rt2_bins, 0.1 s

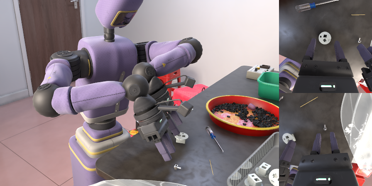R 518 -67 784, 42 27 -87, 54 -84 0, 24. L 440 28 791, 42 37 -83, 65 -76 0, 50. Camera 908 -423 1152, -76 52 -38, 56 83 1

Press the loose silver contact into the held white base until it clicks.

0 128 128 126 128 128 128 165 129 129 127 128 128 128 69
